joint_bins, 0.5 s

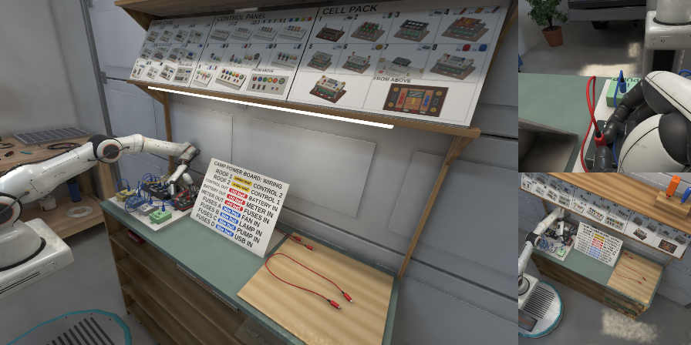R joints 0 67 44 -149 -149 78, 653 -165 48, -5 -64 -77, -100 8 1, 0, tips 25 51 154, 26 80 156, 9 64 94, -14 59 85, -30 57 77. Torso joints 488. Base. Camera 2 -977 662, 77 49 -40, 56 -83 6

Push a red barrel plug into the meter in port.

129 119 129 138 113 136 10 128 125 129 127 130 129 128 127 131 128 128 131 127 128 128 128 128 128 128
